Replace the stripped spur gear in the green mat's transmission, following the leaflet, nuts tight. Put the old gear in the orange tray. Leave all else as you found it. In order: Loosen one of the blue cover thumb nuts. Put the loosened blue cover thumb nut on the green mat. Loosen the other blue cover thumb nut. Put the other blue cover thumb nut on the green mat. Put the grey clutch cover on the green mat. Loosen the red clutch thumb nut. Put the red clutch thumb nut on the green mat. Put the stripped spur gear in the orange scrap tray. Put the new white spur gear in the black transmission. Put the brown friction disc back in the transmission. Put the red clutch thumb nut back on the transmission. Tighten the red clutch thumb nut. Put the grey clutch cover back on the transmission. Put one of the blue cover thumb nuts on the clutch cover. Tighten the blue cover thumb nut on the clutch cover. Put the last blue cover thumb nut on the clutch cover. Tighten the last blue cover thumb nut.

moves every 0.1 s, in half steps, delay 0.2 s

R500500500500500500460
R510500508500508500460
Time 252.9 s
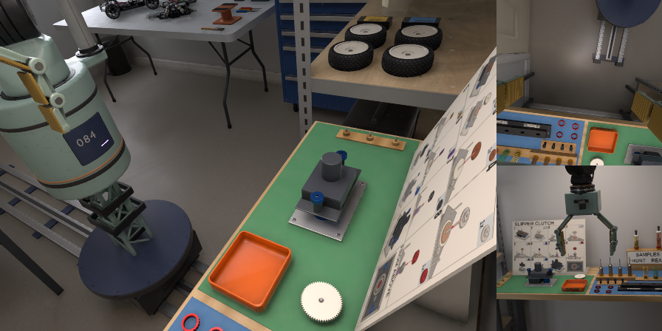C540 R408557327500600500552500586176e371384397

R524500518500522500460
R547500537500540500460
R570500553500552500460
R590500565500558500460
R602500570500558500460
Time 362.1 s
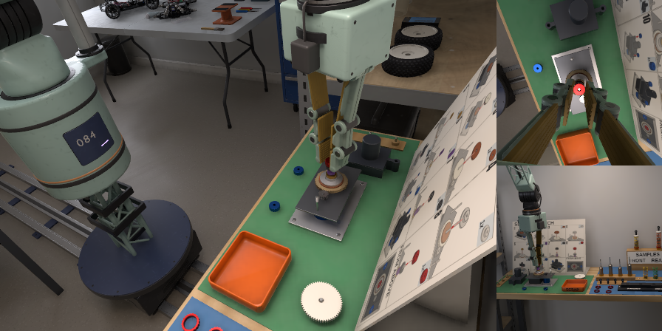C540 R522589355500600500564500423020e446424396

R500498500498416501500
R500498500498416501500
R500498500500416500500
R500500500500416500500
R500500500500416500500
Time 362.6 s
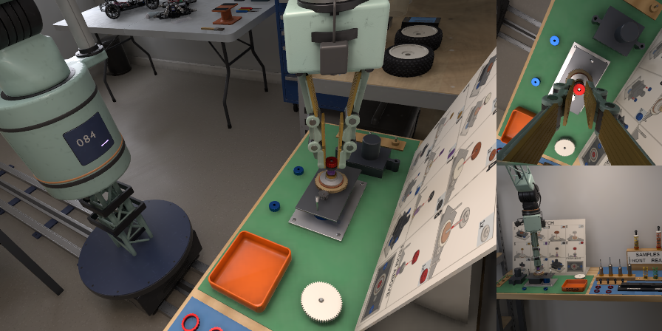C540 R522589355500600499599500489020e446423397

R500500500498416501500
R500500500500416500500
R500498500500416500500
R500498500500416500500
R500498500498416501500
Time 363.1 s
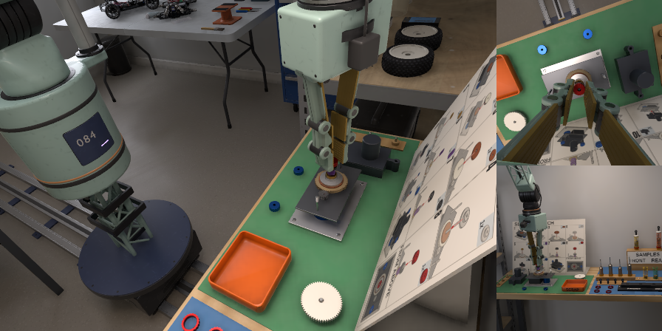C540 R521589355501600500584499554020e445423396

R500500500498416501500
R500500500500416500500
R500500500500416500500
R500500500500416500500
R500500500498416501500
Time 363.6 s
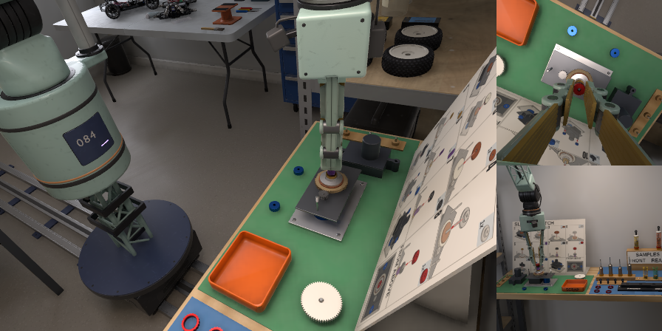C540 R521589355500600500516500599020e446424396

R500498500498416501500
R500498500500416500500
R500500500500416500500
R500500500500416500500
R500500500498416501500
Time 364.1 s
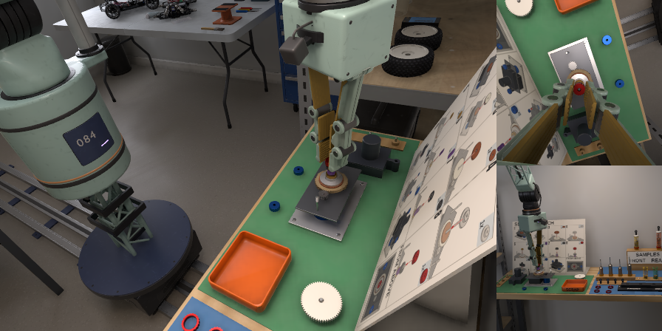C540 R521589355500600500443500582020e446424397

R500500500500416500500
R500500500500416500500
R500500500500416500500
R500500500500416500500
R500500500500416500500
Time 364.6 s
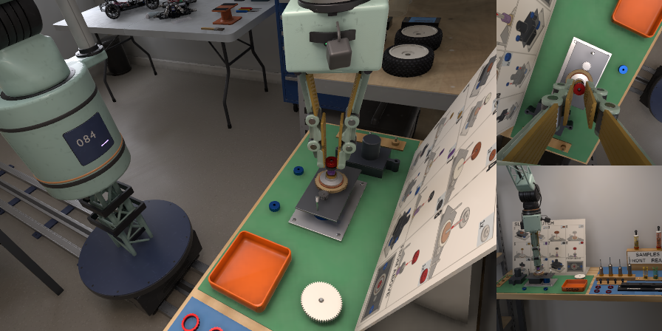C540 R522589355500600500402500520019e446424396

R500500500500416500500
R500500500500416500500
R500500500500422500510
R500500500500448500509
R500500500500476500500
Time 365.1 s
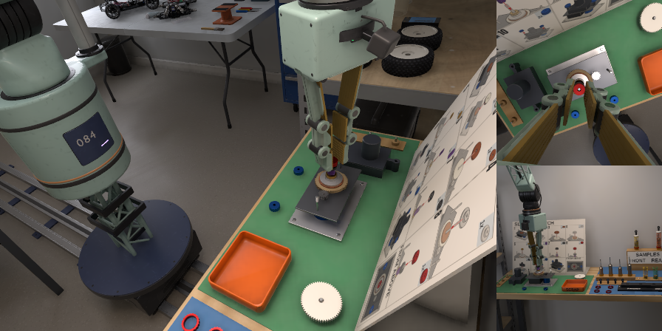C540 R522589355500600500415500447019e446424396

hold
hold
hold
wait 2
R500500500500532500500
R500500500500564500500
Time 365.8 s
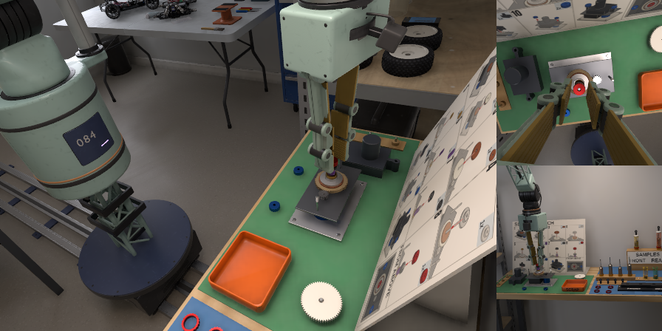C540 R522589355500600500426500433029e446424396

R500500500500580500500
R500500500500582500500
R500500500500582500500
R500500500500580500500
R500500500500580500500
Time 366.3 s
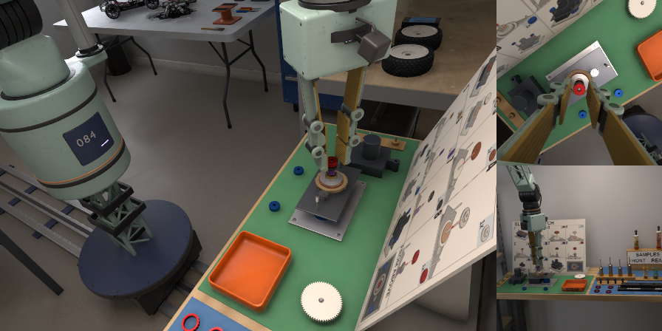C540 R522589355500600500402500478029e446424396

R500500500500580500500
R500500500500580500500
R500498500500580500500
R500500500500580500500
R500500500500580500500
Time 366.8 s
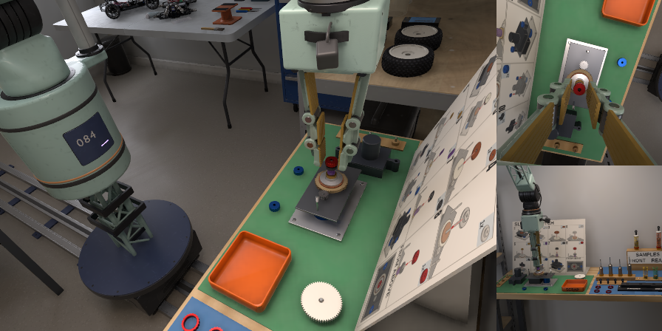C540 R522589355500600500410500543029e446424396

R500500500500580500500
R500500500500580500500
R498500501500580500500
R500500500500580500500
R500500500500580500500
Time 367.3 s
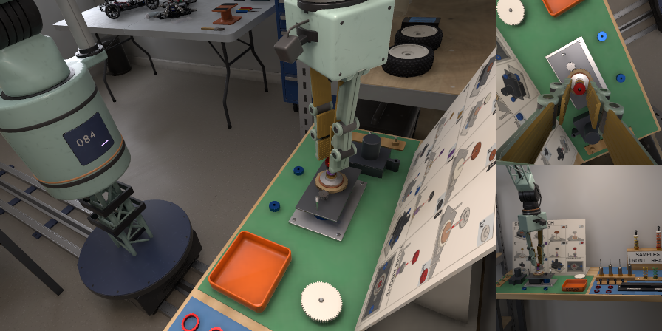C540 R522589355500600500468500595029e445423397

R500500500500580500500
R500500500502580499500
R500500500502580499500
R500500500500580500500
R500500500500580500500
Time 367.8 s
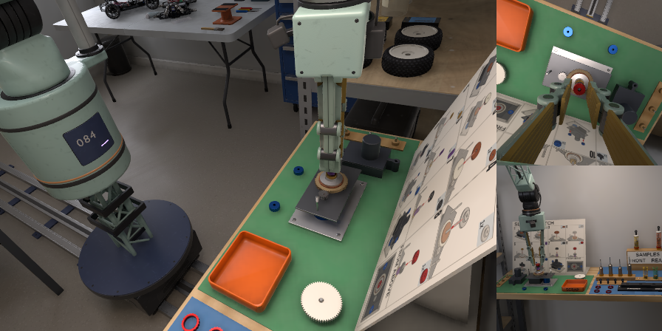C540 R522589355500600500539500592029e445423397

R500498500500580500500
R500500500500580500500
R501502502500580500500
R500500500500580500500
R500500500500580500500
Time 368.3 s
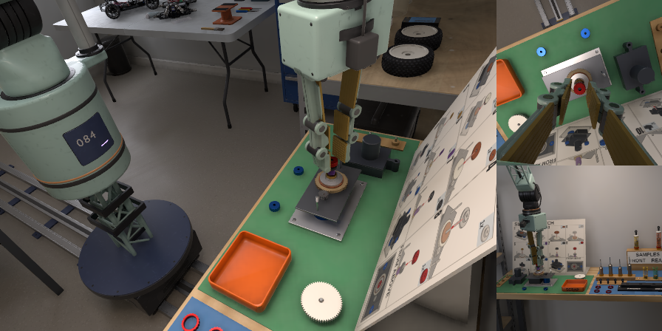C540 R522589355500600500591500543029e445423397

R500500500500580500500
R500500500500580500500
R500500500500580500500
R500500500500580500500
R500500500500580500500
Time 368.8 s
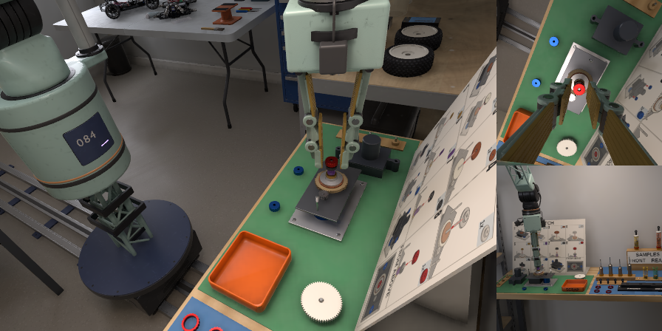C540 R522589355500600500596500471029e446423397

R500500500500580500500
R500500500500580500500
R500500500500580500500
R500500500499580498500
R500500500499580498500
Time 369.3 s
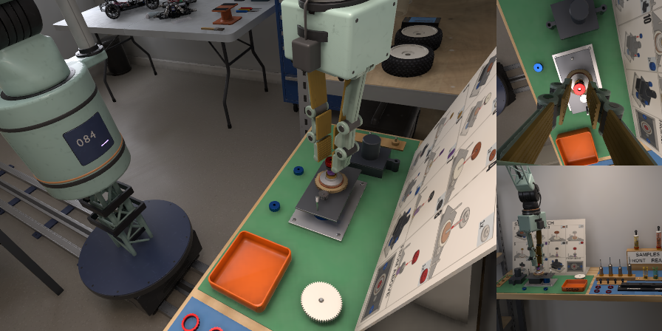C540 R521589355500600500552500415029e446424397

R500500500500574500500
R500500500500548500500
hold
R500500500500502500500
hold
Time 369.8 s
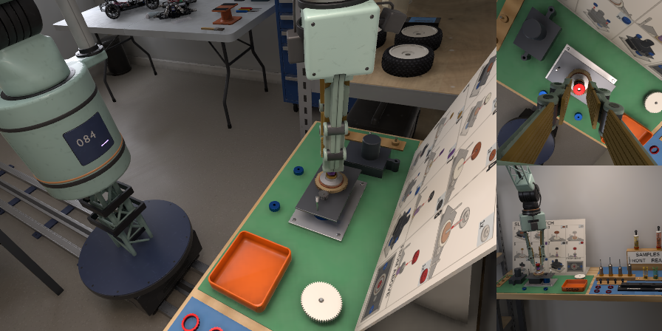C540 R522589355500600500491500400029e446423397

R500500500500498500484
R500498500500496500500
R500500500500490500500
R500500500500462500500
R500500500500434500500
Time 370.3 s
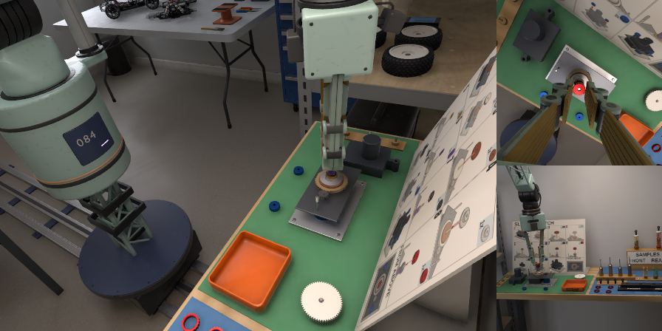C540 R522589355500600500491500400020e446423397

R500500500500418500492
R500500500500414500500
R500500500500416500500
R500500500500416500500
R500500500500416500500
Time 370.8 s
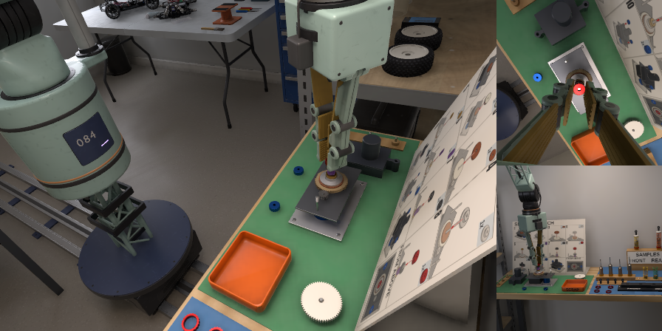C540 R521589355500600500545500411019e445423397

R500500500500416500500
R500500500500416500500
R500500500500416500500
R500500500500416500500
R500500500500416500500
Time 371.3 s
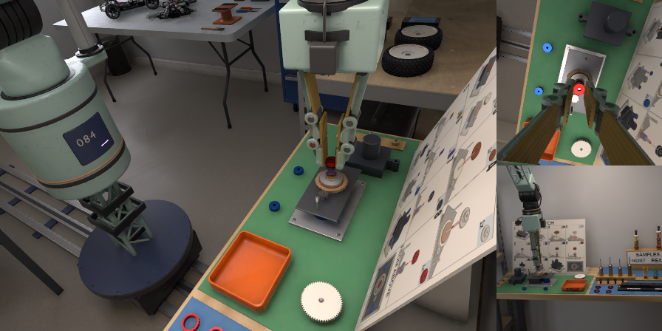C540 R522589355500600500594500466019e445423396

R500500500500416500500
R500500500500416500500
R500500500500416500500
R500500500500416500500
R500500500500416500500
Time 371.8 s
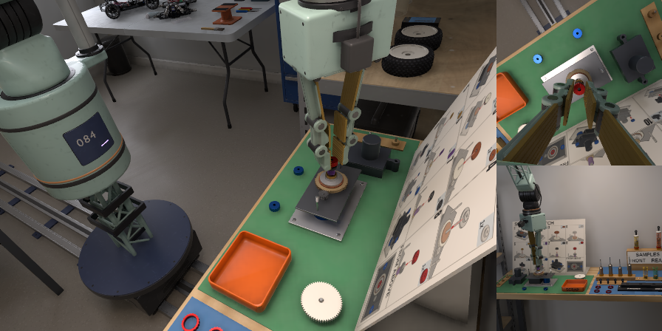C540 R522589355500600500591500541019e445424396

R500500500500416500500
R500500500500416500500
R500500500500416500500
R500500500500416500500
R500500500499416498500
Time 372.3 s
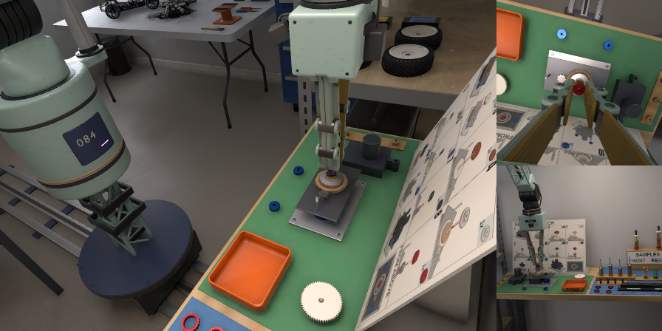C540 R522589355500600500537500593019e446424396

R500500500499416498500
R500500500500416500500
R500500500499418502500
R500500500498416501500
R500500500499416498500
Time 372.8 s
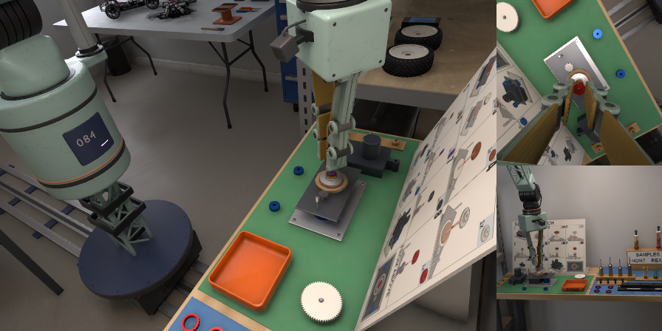C540 R522589355501600500463500593019e445423396

R500500500499416498500
R500500500500416500500
R500500500498416501500
R500500500500416500500
R500500500500416500500
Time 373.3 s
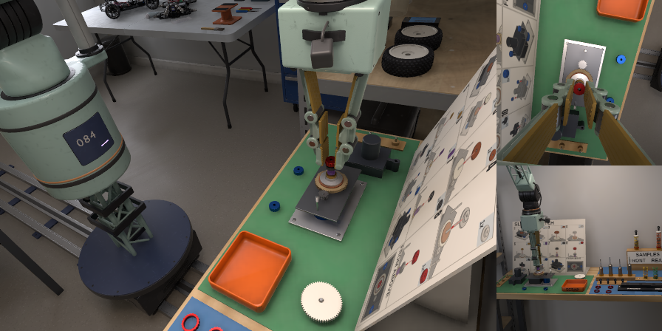C540 R522589355500600500409500542019e445423397

R500500500500416500500
R500500500498416501500
R500500500498416501500
R500500500500422500510
R500500500500448500509
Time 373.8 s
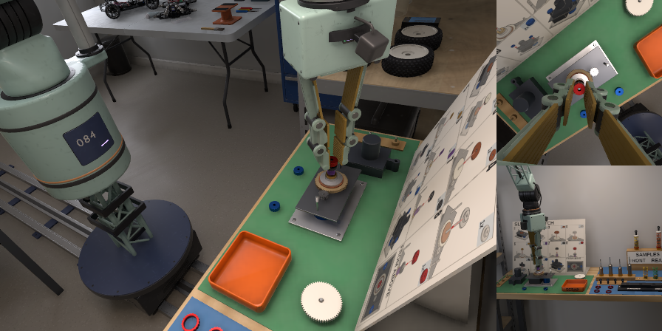C540 R522589355500600500406500467019e445423397

R500500500500476500500
hold
hold
hold
hold
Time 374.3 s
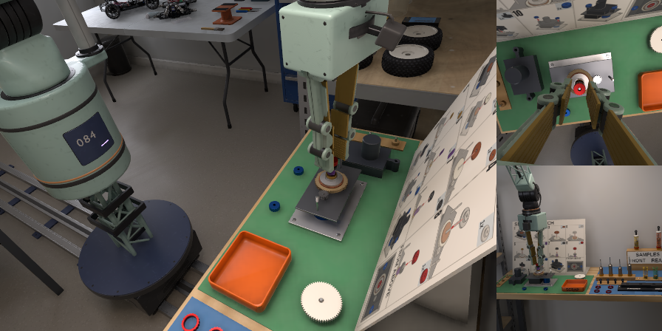C540 R522589355500600500426500433029e445423397

hold
hold
R500500500500532500500
R500500500500564500500
R500500500500580500500
R500500500500582500500
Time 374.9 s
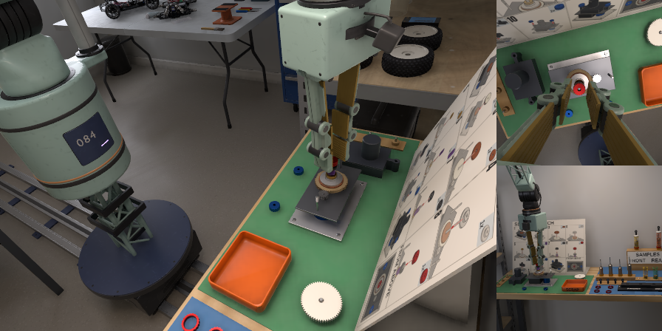C540 R522589355500600500417500445029e445423397

R500500500500580500500
R500500500500580500500
R500500500500580500500
R500500500500580500500
R500500500500580500500
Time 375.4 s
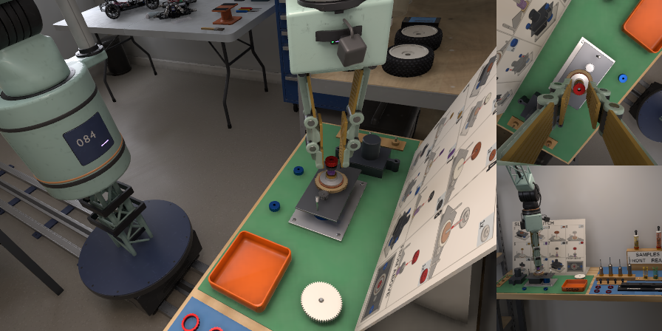C540 R521589355500600500401500514029e445423397

R500500500500580500500
R500500500500580500500
R500500500500580500500
R500500500500580500500
R500500500500580500500
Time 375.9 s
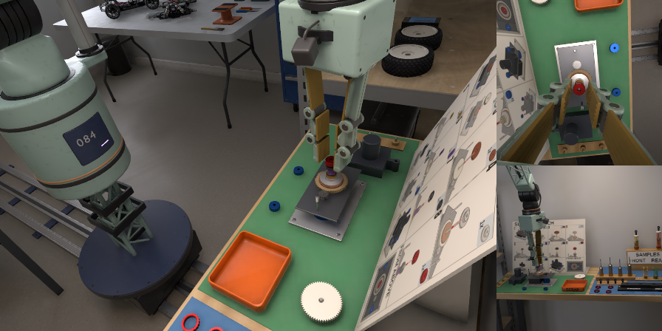C540 R521589355500600500436500577029e445423397

R500500500500580500500
R500500500500580500500
R500500500500580500500
R500500500500580500500
R500500500500580500500
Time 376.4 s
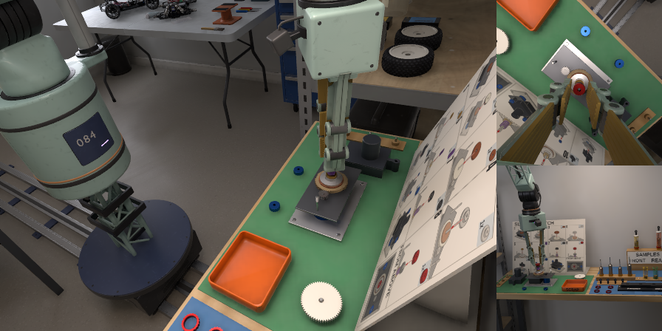C540 R521589355500600500504500600029e446423397

R500500500500580500500
R500500500500580500500
R500500500499580498500
R500500500499580498500
R500500500500580500500
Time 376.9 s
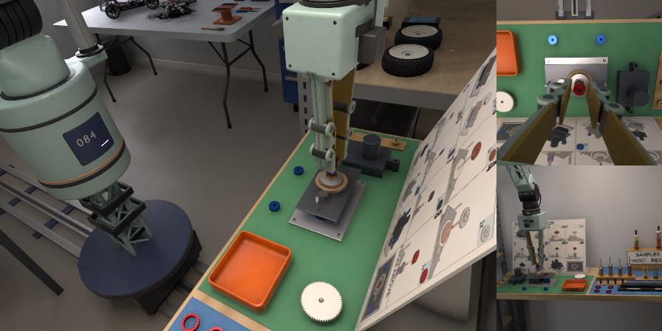C540 R521589355500600500569500572029e446423397

R500500500502580499500
R500500500502580499500
R500500500500580500500
R500500500500580500500
R500500500500580500500
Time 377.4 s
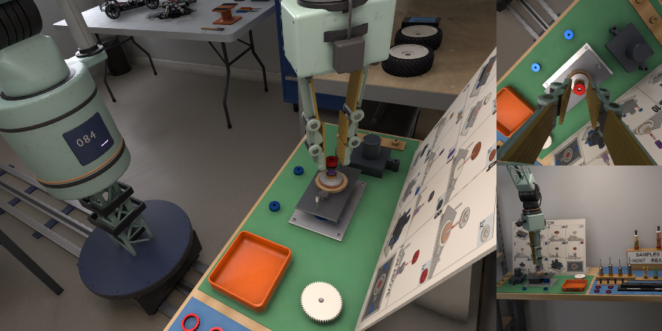C540 R521588355500600500600500508029e445423397

R499498498500580500500
R500500500500580500500
R500502500500580500500
R500500500500580500500
R500500500500580500500
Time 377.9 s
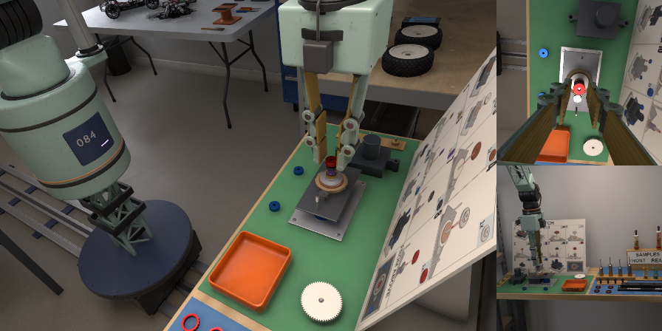C540 R521589355500600500579500439029e445423397

R500500500500580500500
R500500500500580500500
R500500500500580500500
R500500500500574500500
R500500500500548500500
